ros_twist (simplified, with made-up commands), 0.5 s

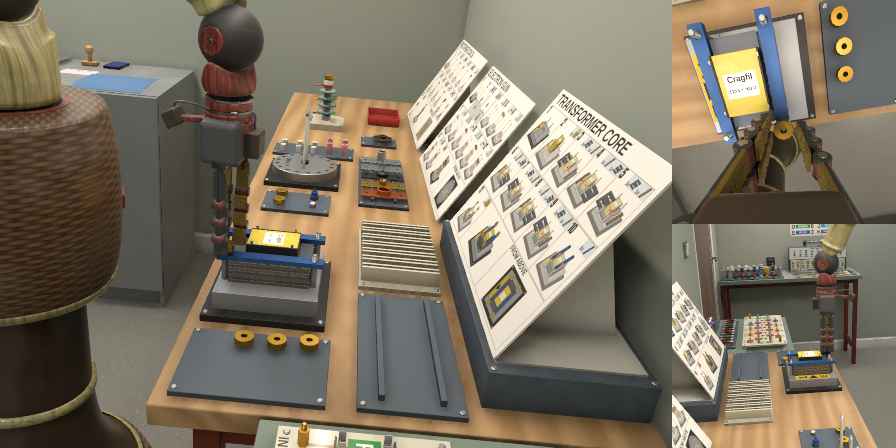R 313 -359 102, -1 0 -100, -54 -84 0, 32. Base. Camera 113 -1156 498, 39 83 -41, 92 -39 9

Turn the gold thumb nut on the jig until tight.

twist: {linear: {x: 0.000, y: 0.001, z: 0.013}, angular: {x: 0.01, y: -0.01, z: 1.62}}
gripper: {position: 0.032}
cmd_vel: {linear: {x: 0.000, y: 0.000}, angular: {z: 0.000}}
